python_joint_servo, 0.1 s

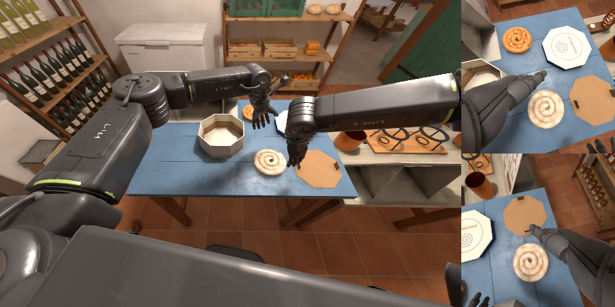R joints 115 30 -124 117 -98 70 40, 501 -118 189, 64 30 -71, -37 -68 -63, 30, tips 58 73 73, 27 112 90, 5 120 95, -18 114 89, -40 97 77. L joints 89 13 -94 71 -85 67 -90, 564 -65 189, -41 -58 -70, -73 -24 63, 29, tips 58 -74 73, 27 -112 91, 4 -120 96, -18 -114 90, -39 -96 78. Torso joints 758. Base. Camera 126 12 599, 58 11 -81, 18 -98 0
right.servo_j([2.012, 0.527, -2.170, 2.043, -1.717, 1.217, 0.695])
right.gripper.move(0.030)
right.move_thumb(0.058, 0.073, 0.073)
right.move_index(0.027, 0.112, 0.090)
right.move_middle(0.005, 0.120, 0.095)
right.move_ring(-0.018, 0.114, 0.089)
right.move_little(-0.040, 0.097, 0.077)
left.servo_j([1.559, 0.234, -1.639, 1.240, -1.480, 1.165, -1.563])
left.gripper.move(0.029)
left.move_thumb(0.058, -0.074, 0.073)
left.move_index(0.027, -0.112, 0.091)
left.move_middle(0.004, -0.120, 0.096)
left.move_ring(-0.018, -0.114, 0.090)
left.move_little(-0.039, -0.096, 0.078)
torso.move(0.758)
base.move(0.000, 0.000, 0.000)

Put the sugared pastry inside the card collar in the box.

right.servo_j([1.920, 0.484, -2.201, 1.993, -1.806, 1.170, 0.730])
right.gripper.move(0.025)
right.move_index(0.027, 0.108, 0.092)
right.move_middle(0.005, 0.115, 0.098)
right.move_ring(-0.017, 0.110, 0.093)
right.move_little(-0.039, 0.093, 0.080)
left.servo_j([1.500, 0.231, -1.676, 1.259, -1.533, 1.097, -1.526])
left.gripper.move(0.026)
left.move_thumb(0.058, -0.073, 0.073)
left.move_index(0.026, -0.108, 0.093)
left.move_middle(0.004, -0.115, 0.098)
left.move_ring(-0.017, -0.109, 0.094)
left.move_little(-0.038, -0.091, 0.081)
